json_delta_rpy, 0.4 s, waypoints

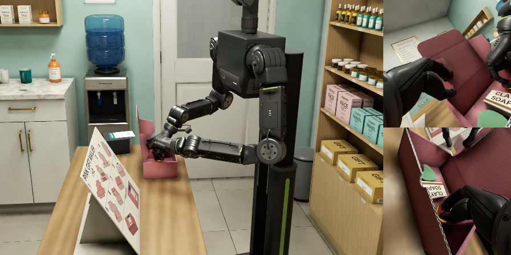R 364 -161 31, 6 -7 -100, 92 40 3, 10, tips 12 29 105, 20 52 105, 5 51 105, -8 34 55, -18 33 50. L 426 -34 117, 40 -58 -71, -58 45 -68, 27, tips 12 -19 104, 21 -59 105, 5 -58 105, -8 -33 56, -18 -33 50. Base. Camera 802 1561 768, -30 -90 -32, -95 31 1

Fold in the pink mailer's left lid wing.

{"right": {"position": {"x": -1.0, "y": -1.3, "z": -12.1}, "rotation": {"roll": 0.0, "pitch": 0.2, "yaw": -0.1}, "grip": 0.17, "thumb": {"thumb_x": 7.5, "thumb_y": -3.9, "thumb_z": 1.1}, "index": {"index_x": -0.6, "index_y": 0.9, "index_z": -0.2}, "middle": {"middle_x": 0.0, "middle_y": 0.2, "middle_z": 0.1}, "ring": {"ring_x": -0.1, "ring_y": 0.0, "ring_z": 0.1}, "little": {"little_x": 0.6, "little_y": 0.1, "little_z": -0.4}}, "left": {"position": {"x": 27.5, "y": -22.1, "z": -12.2}, "rotation": {"roll": 3.0, "pitch": -6.9, "yaw": 16.4}, "grip": 0.36, "thumb": {"thumb_x": 0.3, "thumb_y": -0.8, "thumb_z": -0.2}, "index": {"index_x": -1.1, "index_y": -1.7, "index_z": 0.6}, "middle": {"middle_x": 1.2, "middle_y": -2.5, "middle_z": 0.1}, "ring": {"ring_x": 0.0, "ring_y": 0.0, "ring_z": 0.1}, "little": {"little_x": -0.2, "little_y": 0.0, "little_z": -0.4}}, "base": {"forward": 0.1, "left": 0.0, "turn_left": 0.0}}
